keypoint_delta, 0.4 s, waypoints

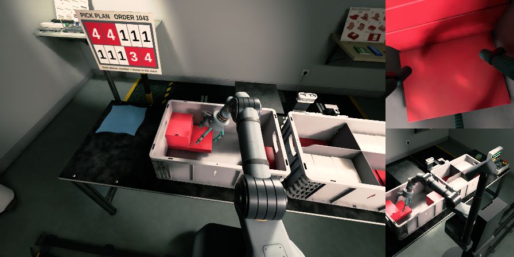R 64 826 661, -44 90 7, -32 -23 92, 128. Base. Head 10 49. Camera 871, 0 75 66, 100 0 0

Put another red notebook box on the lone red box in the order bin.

R520493497499501500500501500 B500500500
